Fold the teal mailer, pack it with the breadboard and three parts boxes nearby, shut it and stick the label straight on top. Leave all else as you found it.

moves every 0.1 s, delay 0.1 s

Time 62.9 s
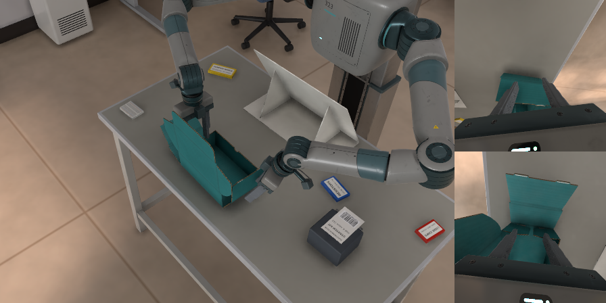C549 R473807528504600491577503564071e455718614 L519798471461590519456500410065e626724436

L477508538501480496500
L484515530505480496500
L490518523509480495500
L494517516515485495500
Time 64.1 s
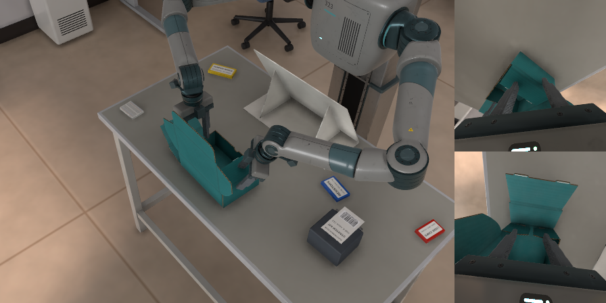C549 R473807528504600491577503564071e455718614 L510805487464590524493523403065e612731440

L496502502487501505500
L494501503483504506500
L493500504482507503500e481491504
L494502503483508496500e469486508
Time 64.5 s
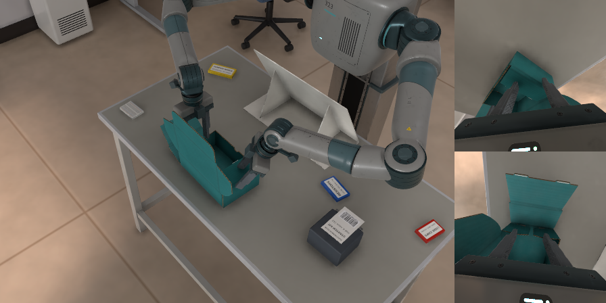C549 R473807528504600491577503564071e455718614 L509805487460591513490510401065e610731440

L496504502484507489500
L497505501485506484500
L498505500485506483500
L498506500485507484500
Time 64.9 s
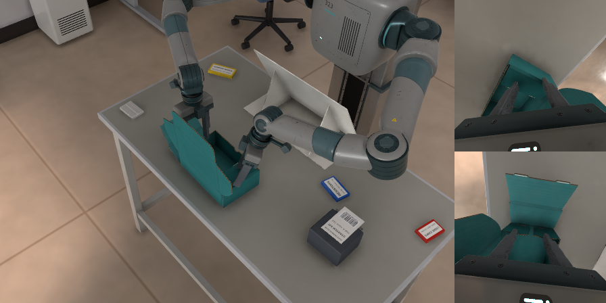C549 R473807528504600491577503564071e455718614 L508805488472596499483494402065e599726443

L499506499484509486500
L500507500483511489500
L500507499483513491500
L501507498482513495500
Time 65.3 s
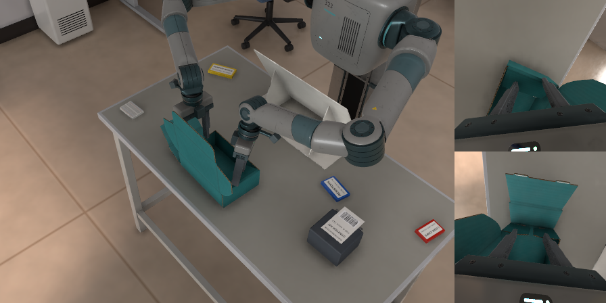C549 R473807528504600491577503564071e455718614 L508807488485597483472479406065e585721450

L501507497482512499500
L501505497485514502500
L500504498488516503500
L499503499492519502500e500493499
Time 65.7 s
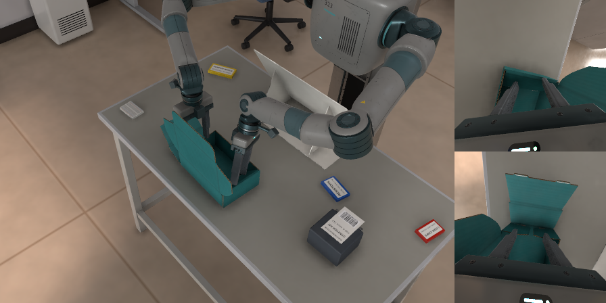C549 R473807528504600491577503564070e455718614 L508808488482592466457462418065e578719454

L499504500495521500497
L498504501499522498500
L498507501501522496495
L496509502504522494500
